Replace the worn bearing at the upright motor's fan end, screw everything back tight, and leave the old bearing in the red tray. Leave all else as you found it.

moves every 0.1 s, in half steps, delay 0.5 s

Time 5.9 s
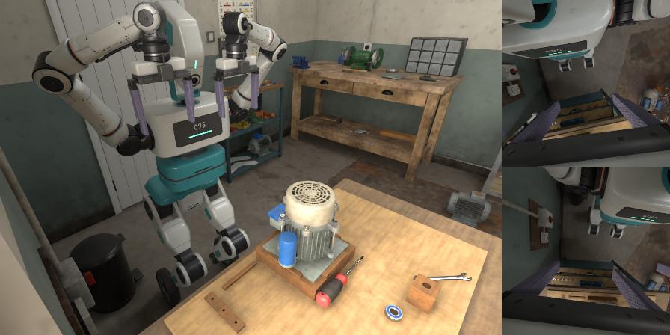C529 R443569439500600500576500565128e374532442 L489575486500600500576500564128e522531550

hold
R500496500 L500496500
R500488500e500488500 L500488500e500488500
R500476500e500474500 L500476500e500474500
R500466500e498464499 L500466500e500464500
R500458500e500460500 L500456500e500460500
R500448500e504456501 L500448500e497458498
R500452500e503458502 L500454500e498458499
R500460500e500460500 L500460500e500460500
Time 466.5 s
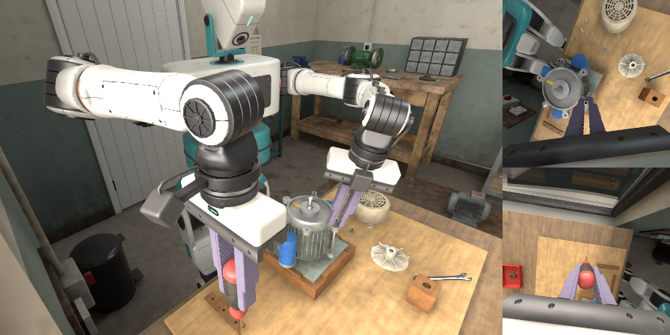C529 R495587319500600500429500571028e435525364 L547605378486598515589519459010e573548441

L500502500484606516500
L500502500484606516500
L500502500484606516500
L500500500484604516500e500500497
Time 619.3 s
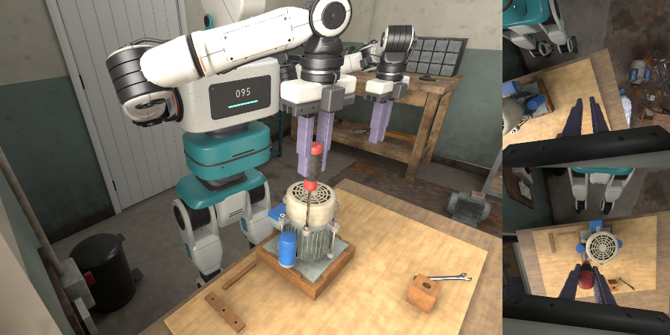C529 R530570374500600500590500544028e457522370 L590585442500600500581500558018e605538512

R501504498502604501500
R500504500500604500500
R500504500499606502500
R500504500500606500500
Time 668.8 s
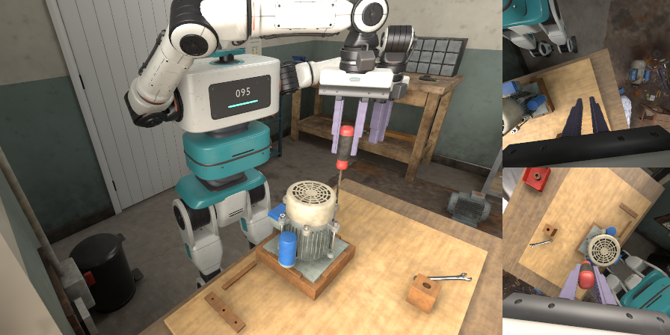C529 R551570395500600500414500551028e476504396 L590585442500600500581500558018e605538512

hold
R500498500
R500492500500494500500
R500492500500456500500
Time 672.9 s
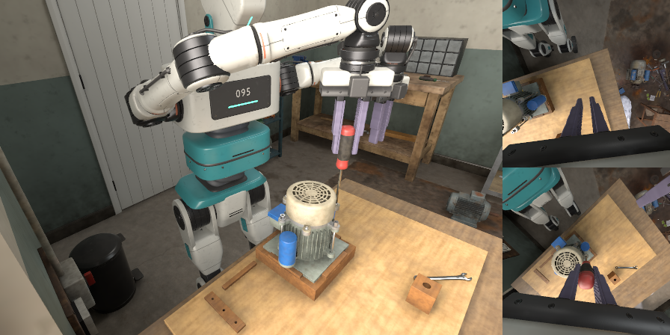C529 R552570396500600500596500470028e479518386 L590585442500600500581500558018e605538512

R501506498499604502500e496482512
R501506498499606502500
R500506500500606500500
R500504500500606500500
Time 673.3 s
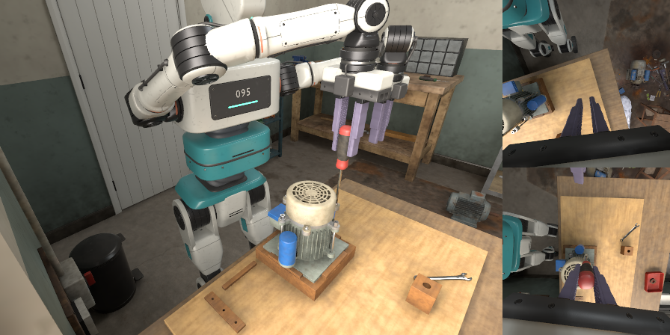C529 R552570396500600500546500411028e478516387 L590585442500600500581500558018e605538512

R500504500500606500500
R500506500500606500500
R500504500500606500500
R500504500500606500500e497480518
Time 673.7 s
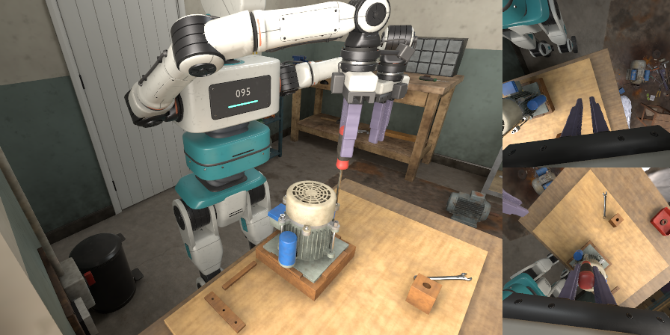C529 R552570395500600500469500405028e477512389 L590585442500600500581500558018e605538512

R500504500499604502500
R500504500499604502500
R499504502500606500500
R497504500500606500500
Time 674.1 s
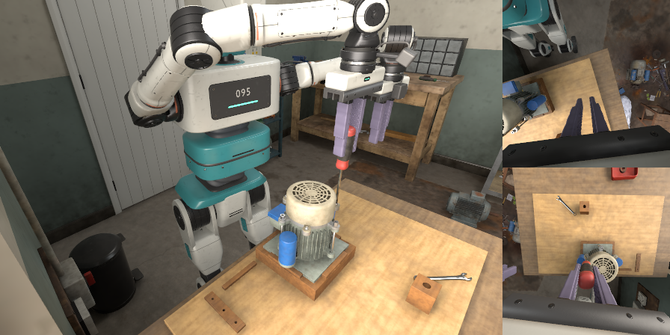C529 R552570395500600500410500456028e477509391 L590585442500600500581500558018e605538512

R499504502500604500500
R500504500499598502500
R500504500499562502500
hold
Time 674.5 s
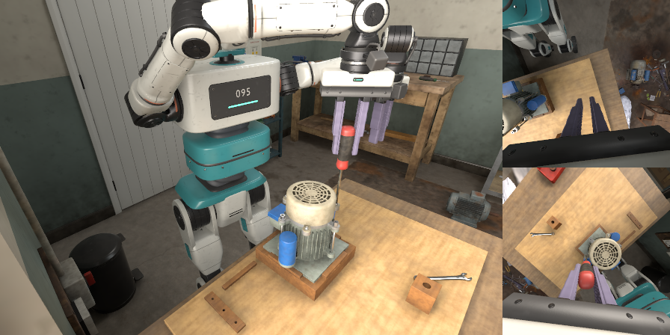C529 R551570395500600500406500533028e476505395 L590585442500600500581500558018e605538512

R500504500500504500500
hold
hold
R500498500
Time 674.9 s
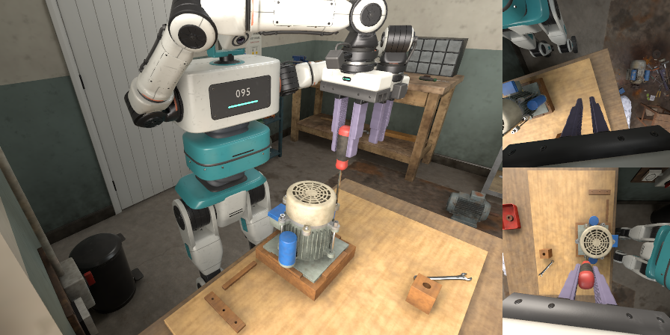C529 R551570395500600500452500588028e476502399 L590585442500600500581500558018e605538512

R500492500500492500500
R500492500500456500500
R501494498500418500500e503510490
R501498498500400500500
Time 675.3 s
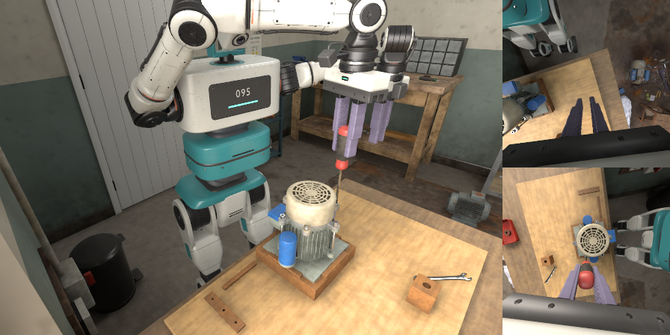C529 R551570395500600500455500590028e476502399 L590585442500600500581500558018e605538512

R501500498500398500500
R500500500500398500500
R500500500500396500500
R502500501500396500500
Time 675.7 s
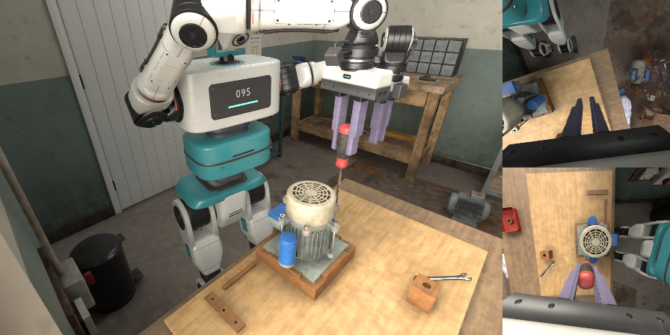C529 R551569395500600500429500570028e476503398 L590585442500600500581500558018e605538512

R502500501500396500500
R502500501500398500500
R500500500500398500500e506510492
R502500501500396500500
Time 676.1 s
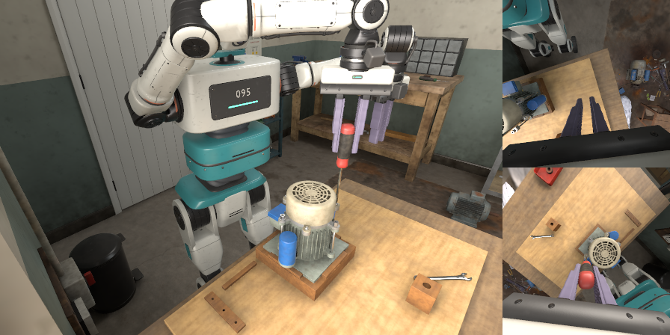C529 R551569395500600500400500498028e476507393 L590585442500600500581500558018e605538512

R502500501500396500500
R500500500500398500500
R500500500500398500500
R499500502500396500500
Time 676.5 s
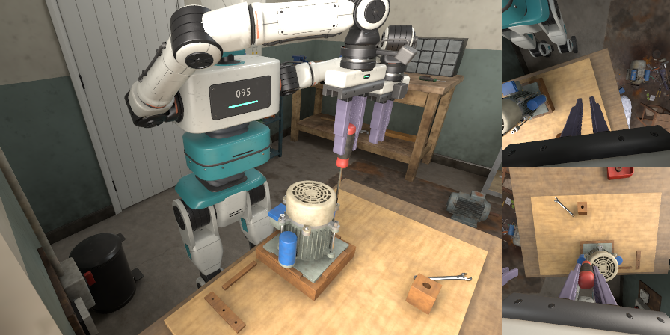C529 R552569395500600500431500428028e477510391 L590585442500600500581500558018e605538512

R499500502500396500500
R499500502502396501500
R499500502499396502500
R502500501499398502500e503508500
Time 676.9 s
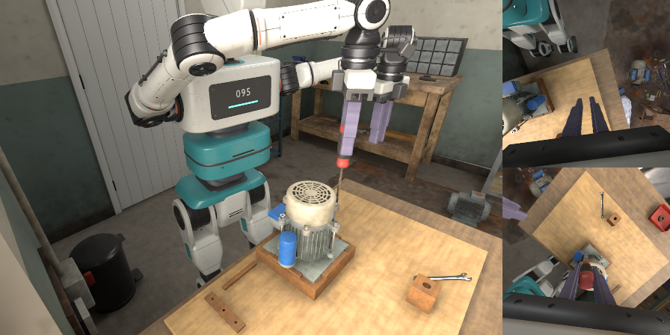C529 R552569395500600500503500400028e478514388 L590585442500600500581500558018e605538512

R499498502500398500500
R499500502500396500500
R498500499500396500500
R500500500502396501500
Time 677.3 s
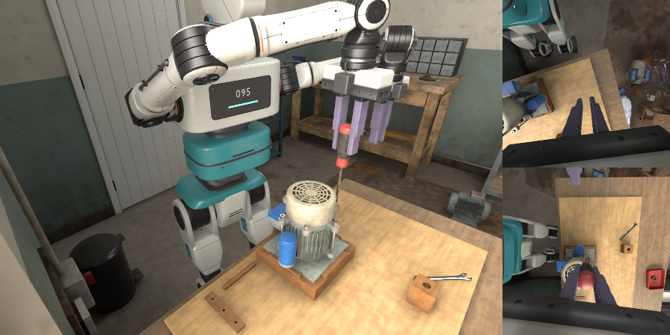C529 R552569396500600500574500432028e479517386 L590585442500600500581500558018e605538512

R500500500499404502500
R499508502499442502500
R497512500500480500500
hold
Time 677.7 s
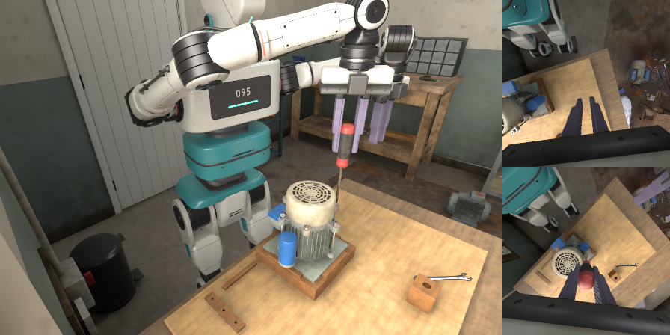C529 R552569396500600500600500505028e479520385 L590585442500600500581500558018e605538512

R500506500500508500500
R502506501499546502500
R503506500500586500500e498488506
R501506498500604500500
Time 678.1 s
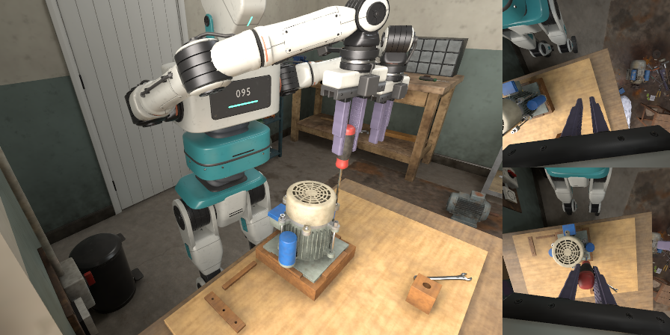C529 R551570396500600500587500549028e480522384 L590585442500600500581500558018e605538512

R501506498500610500500
R501506498500610500500
R501506498500608500500
R501506498500608500500
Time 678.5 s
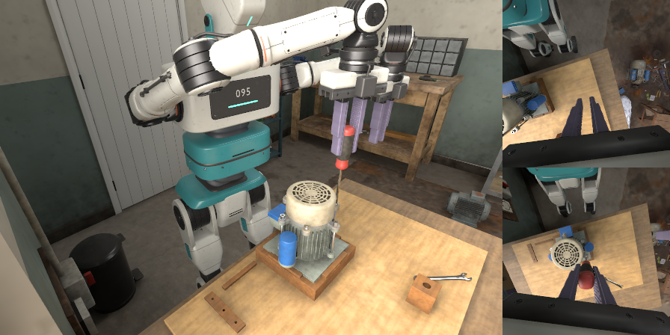C529 R551570396500600500598500518028e479520385 L590585442500600500581500558018e605538512

R501506498500610500500e497484508
R501506498500610500500
R501506498499608502500
R501506498499608502500
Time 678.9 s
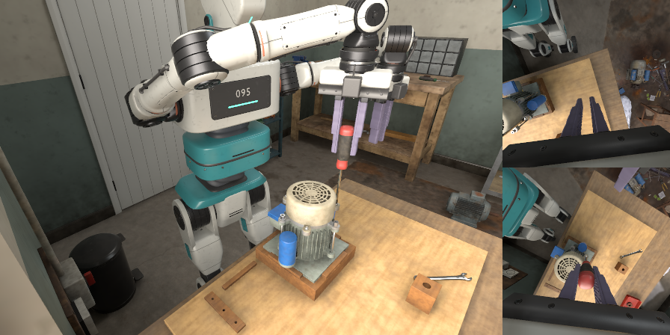C529 R552570396500600500581500441028e479518386 L590585442500600500581500558018e605538512

R500506500500610500500
R498504499500610500500
R498504499500608500500e495480514
R500504500500608500500
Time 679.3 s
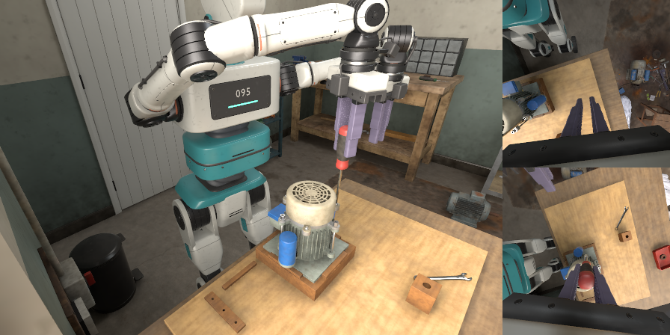C529 R552570396500600500512500401028e478515388 L590585442500600500581500558018e605538512

R500504500499610502500
R500504500500610500500
R498504499500608500500
R500504500500608500500
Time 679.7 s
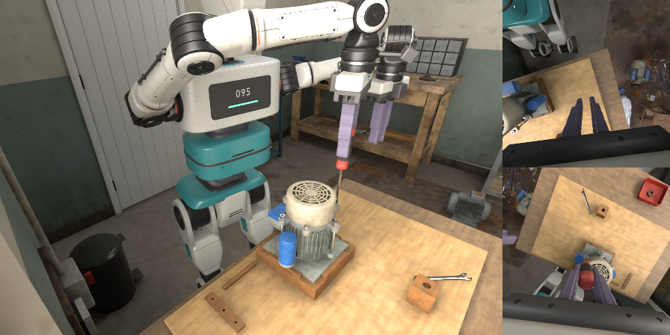C529 R552570395500600500436500423028e477511390 L590585442500600500581500558018e605538512

R500504500500610500500
R500504500500608500500e499478522
R500504500500600500500
R500504500500564500500
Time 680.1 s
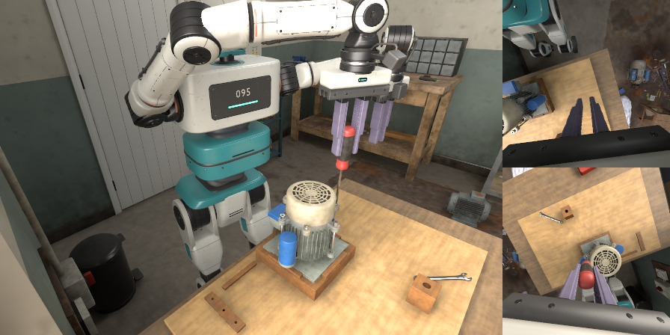C529 R551570395500600500400500495028e476508393 L590585442500600500581500558018e605538512

hold
hold
hold
R500506500499528502500
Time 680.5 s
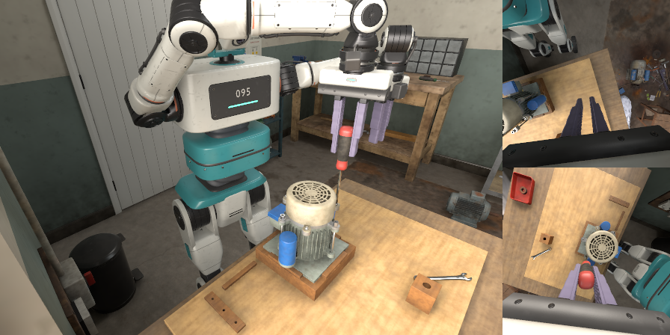C529 R551570395500600500426500568028e476504397 L590585442500600500581500558018e605538512

R500506500500554500500
R500506500500562500500
R500506500500560500500
R500506500500538500500
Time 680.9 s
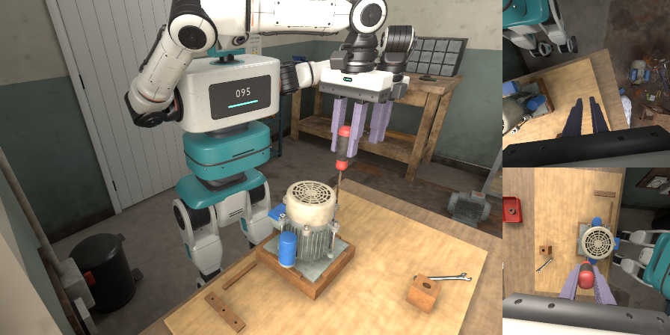C529 R551570395500600500433500574028e476503397 L590585442500600500581500558018e605538512

hold
hold
R501504498500492503500
R501500498500484503500
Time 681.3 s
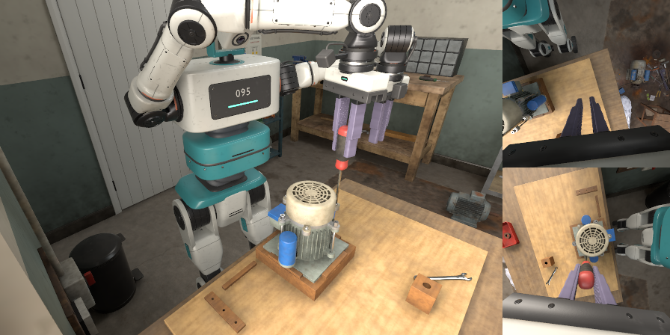C529 R551570395500600500469500595028e476501400 L590585442500600500581500558018e605538512

R500496500500486500500
R500492500500488500500
R500492500500456500500
R500496500500418500500
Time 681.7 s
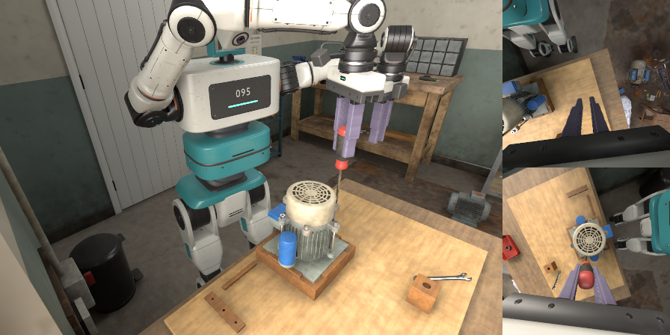C529 R551570395500600500471500596028e476502400 L590585442500600500581500558018e605538512

R501500498500402500500
R501500498500400500500
R501500498500400500500
R500500500500400500500
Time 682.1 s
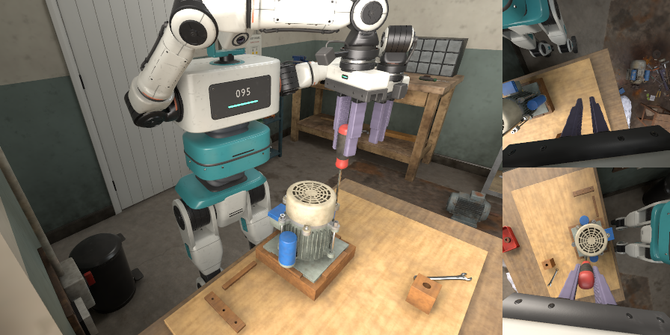C529 R551569395500600500452500588028e476502399 L590585442500600500581500558018e605538512

R502500501500400500500e500512490
R502498501500400500500
R502500501500400500500
R501500498500400500500
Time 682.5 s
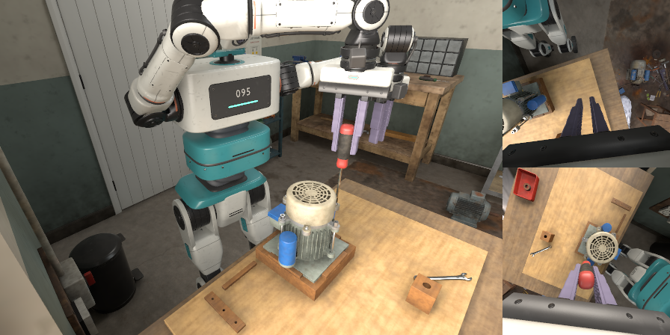C529 R551569395499600500405500530028e477506394 L590585442500600500581500558018e605538512

R500500500500400500500
R502500501500400500500
R500500503502400501500
R502500501502400501500
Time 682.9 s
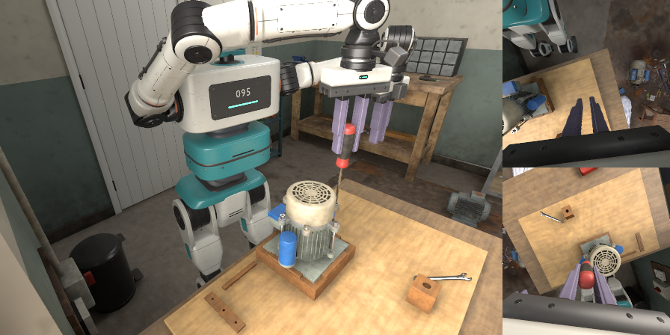C529 R552569395500600500410500456028e477509392 L590585442500600500581500558018e605538512

R500500500500400500500e502508494
R499500502500406500500
R499506502500442500500
R500512500500480500500
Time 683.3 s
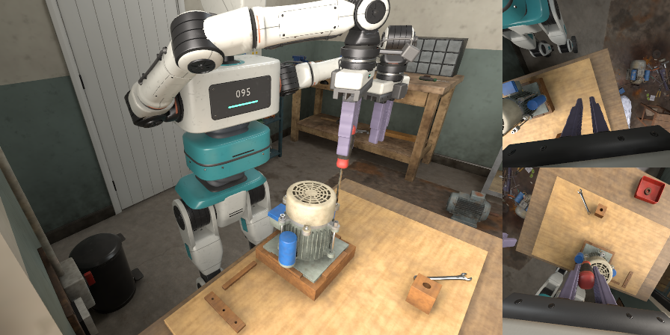C529 R552569395500600500467500406028e478513389 L590585442500600500581500558018e605538512

R500508500
R500504500500508500500
R501504498500546500500
R501504498500578500500
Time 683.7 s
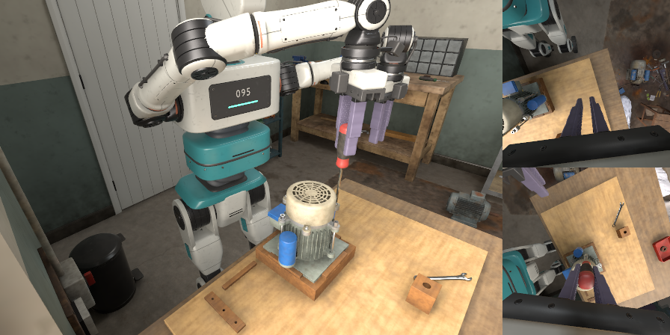C529 R552570396500600500529500404028e478515388 L590585442500600500581500558018e605538512

R500504500500560500500
hold
hold
hold
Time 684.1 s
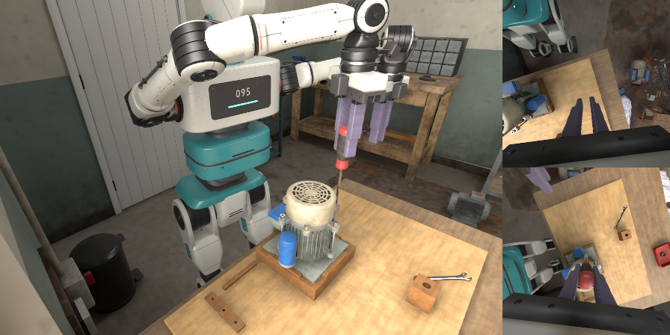C529 R552570396500600500517500401028e478515388 L590585442500600500581500558018e605538512

R501502498502494501500
R501500498500484500500
R500498500500486500500
R500496500500494500500
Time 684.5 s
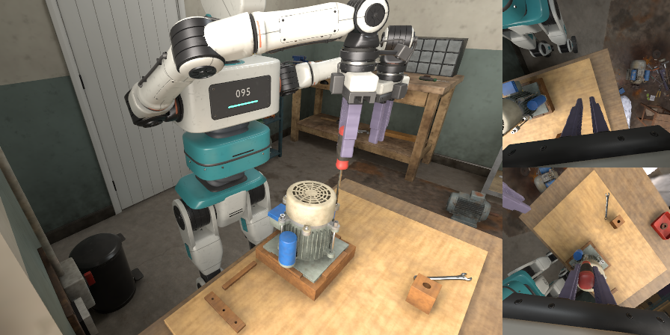C529 R552570396500600500493500400028e478514388 L590585442500600500581500558018e605538512

R500496500
R500490500500496500500
R500470500500480500500
R500450500500458500500
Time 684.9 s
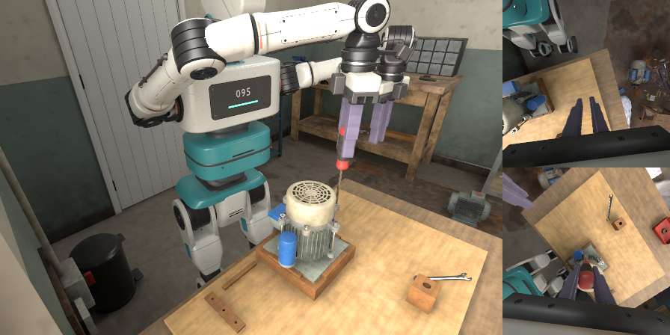C529 R552570395500600500501500400028e478515388 L590585442500600500581500558018e605538512

R499434502500430500500
R495430504500408500500
R475446507500400500500
R455466512497398500500e458474483
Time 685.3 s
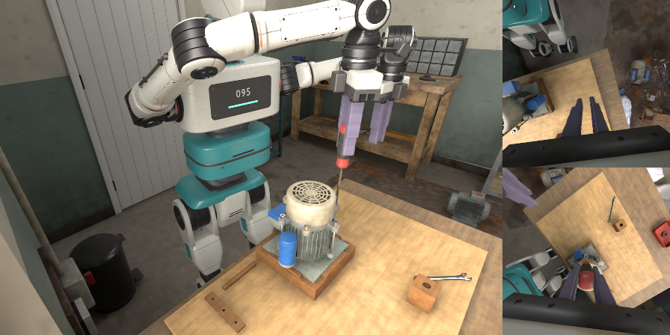C529 R552567395500600500509500400028e478514389 L590585442500600500581500558018e605538512

R435484515500398500500e439472469
R424496520502398501500e430478460
R422500520502398501500e432488461
R422502520500398503500e434490468
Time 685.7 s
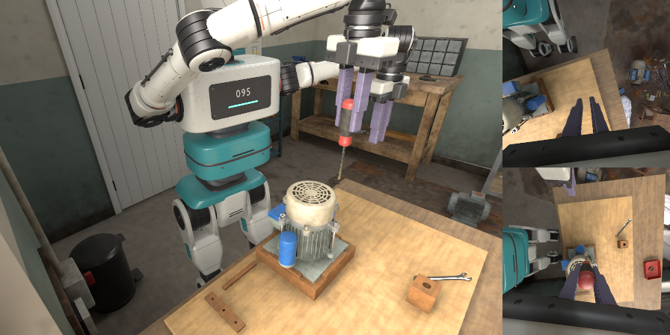C529 R550553396500600500567500425028e479511392 L590585442500600500581500558018e605538512

R430510519500398503500e445498471
R444522517500398503500e462516468
R466546510500398503500e484538464
R488566504500402503500e501550464
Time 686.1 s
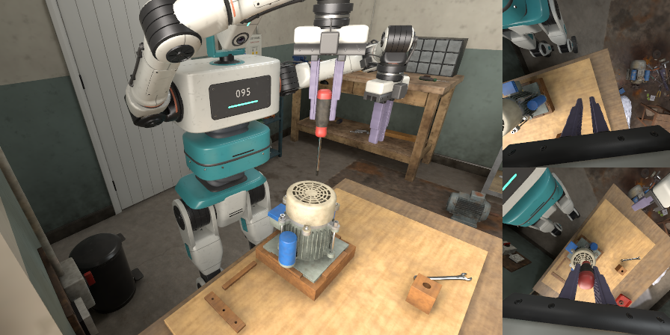C529 R534551400501600499600499495028e464506384 L590585442500600500581500558018e605538512

R497560500502424501500e508544471
R500544500502448501500e506532482
R500528500500472500500
R500516500
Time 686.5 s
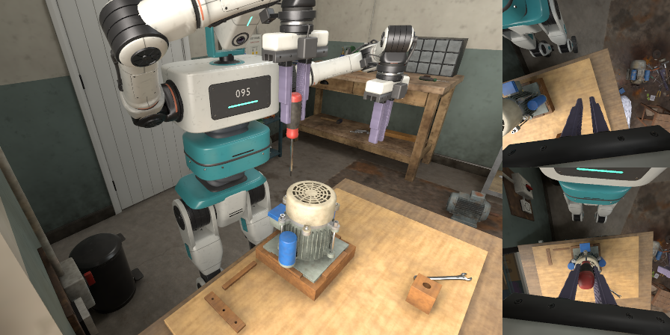C529 R522557404501600499574500567028e454509377 L590585442500600500581500558018e605538512

R500510500
R500510500
R500508500
hold
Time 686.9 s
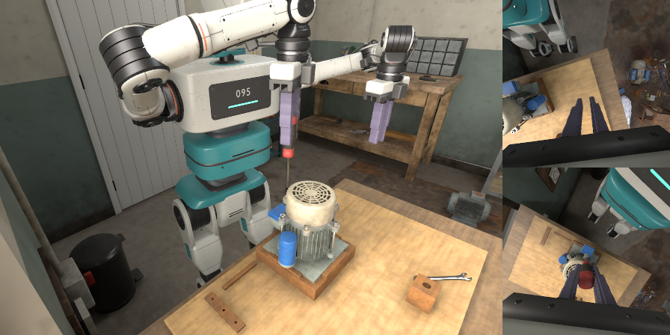C529 R521567404500600500539500592028e455517372 L590585442500600500581500558018e605538512

hold
R500504500502544501500
R502504501502590501500
R502502501500608500500e490470515
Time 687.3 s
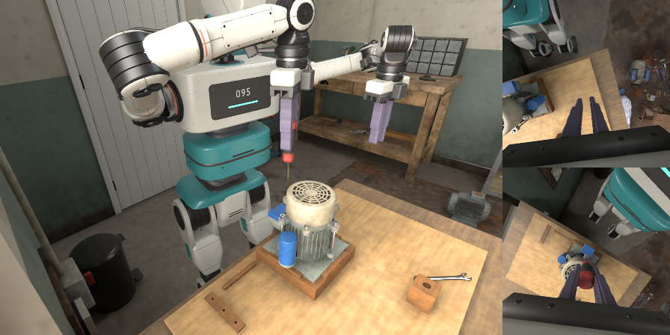C529 R521569404500600500540500592028e455518371 L590585442500600500581500558018e605538512

R502502501500610500500
R502502501500610500500
R502502501500608500500e490468517
R500502500500608500500
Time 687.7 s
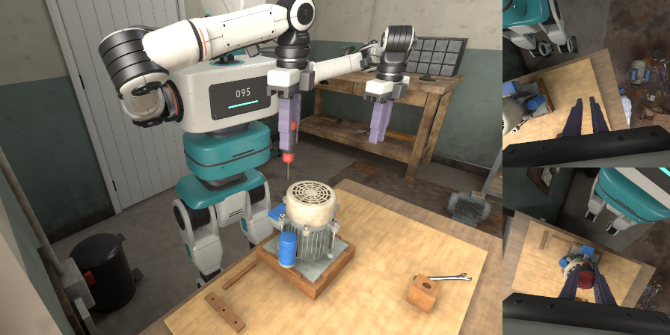C529 R522569404500600500568500574028e455516372 L590585442500600500581500558018e605538512

R500502500500608500500
R500502500500608500500e490468525
R501502498500608500500
R500504500500608500500
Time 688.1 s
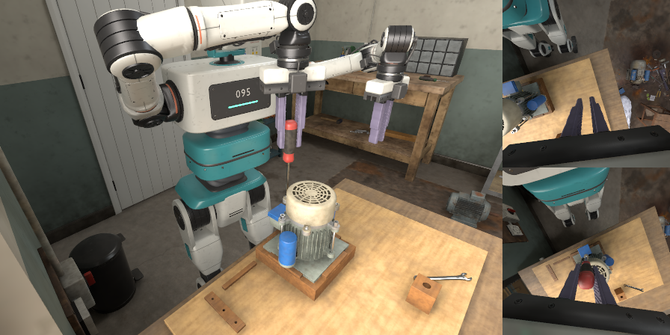C529 R522569404500600500600500499028e453509376 L590585442500600500581500558018e605538512

R500504500500608500500e494468530
R500502500500608500500
R500502500500608500500
R500502500500608500500e498468538
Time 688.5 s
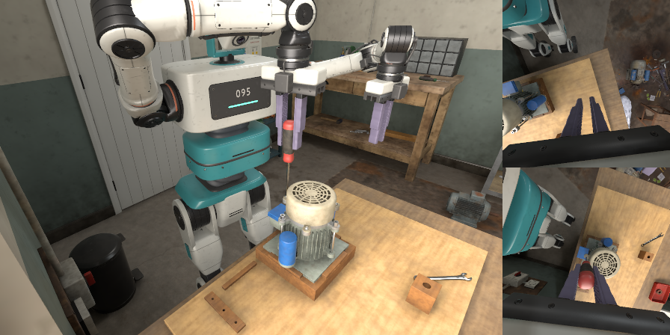C529 R522569404500600500567500425028e450502381 L590585442500600500581500558018e605538512

R501502498500608500500
R500502500500608500500
R500502500500608500500
R500502500500608500500e500486524
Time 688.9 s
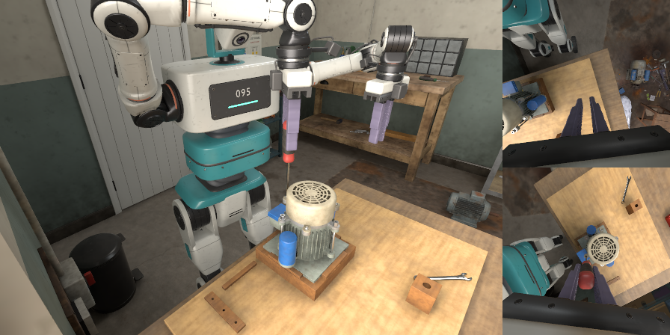C529 R522569403500600500490500401028e449495388 L590585442500600500581500558018e605538512

R500502500500608500500e500496510
R498502499500608500500e500498503
R498502499500608500500e500500497
R499502502500608500500e501500498
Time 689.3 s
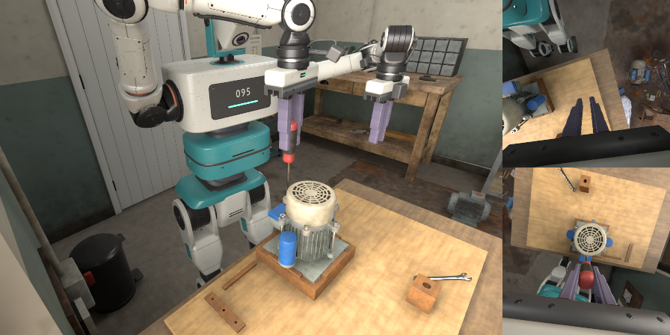C529 R522569403500600500419500441028e448489396 L590585442500600500581500558018e605538512

R499502502500600500500e501496508
R500502500500562500500
R500502500500522500500
hold
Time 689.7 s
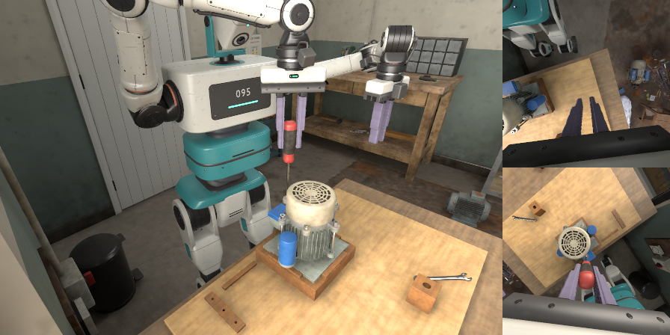C529 R522569403500600500402500520028e448488397 L590585442500600500581500558018e605538512

hold
R500496500
R501492498500490500500
R501492498500454500500
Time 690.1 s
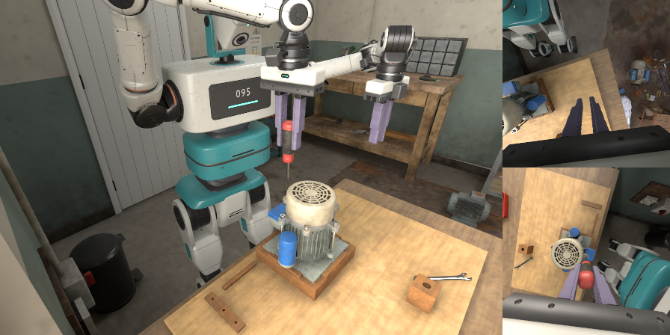C529 R522569403500600500423500564028e448487399 L590585442500600500581500558018e605538512

R501496498500416500500
R500498500500400500500
R502500501500398500500
R502500501500398500500
R503500500500398500500
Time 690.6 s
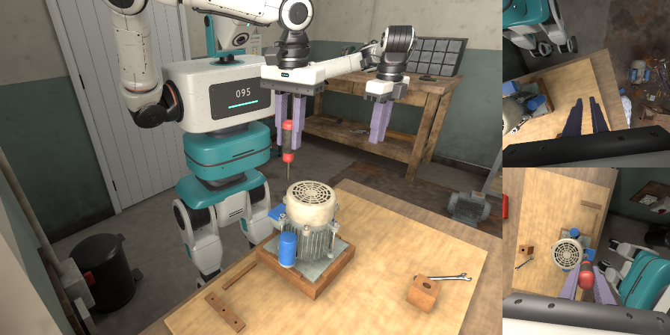C529 R522568403500600500419500558028e448488397 L590585442500600500581500558018e605538512

R501500498500396500500e508528471
R500500500500396500500
R500500503500398500500
R500500503500398500500
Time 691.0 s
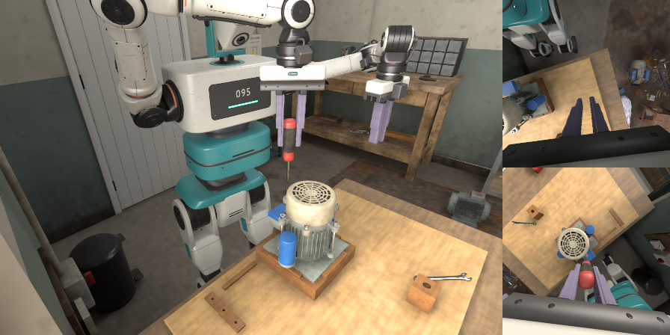C529 R522568403500600500401500486028e448495388 L590585442500600500581500558018e605538512

R500500500500396500500e509526480
R500500500500396500500
R500500503500398500500
R499500502499398502500
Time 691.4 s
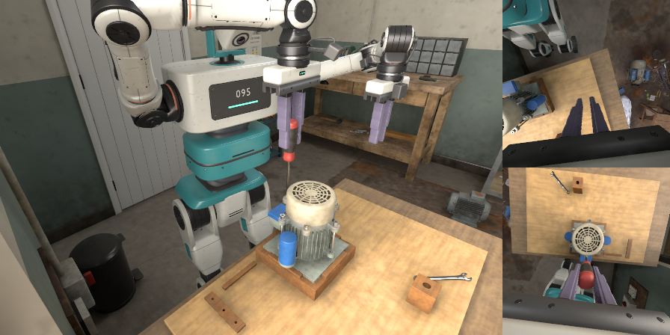C529 R522568403500600500441500420028e450502381 L590585442500600500581500558018e605538512

R499500502499396502500
R499500502502396501500e512524486
R500500500502398501500
R500500500500398500500
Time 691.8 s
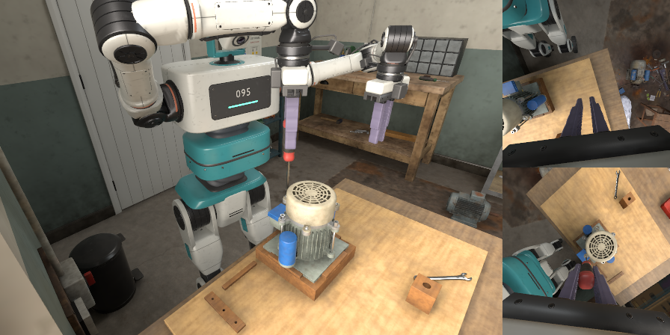C529 R522568403500600500516500401028e452508377 L590585442500600500581500558018e605538512

R499500502500396500500
R499500502500396500500e507518493
R500500500500396500500e500500500
R498500499500398500500
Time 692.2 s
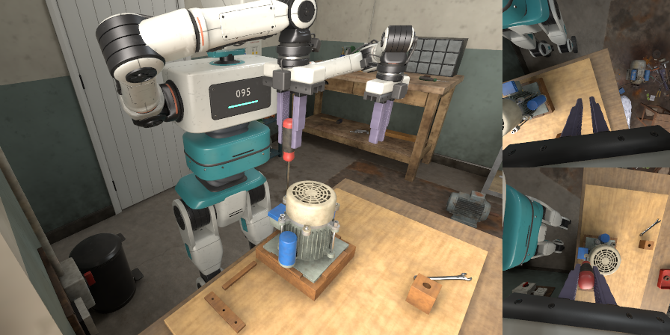C529 R522568404500600500581500442028e455514373 L590585442500600500581500558018e605538512

R498500499500398500500e502500501
R498502499499404502500e499498502
R500504500500440500500
R499510502500480500500
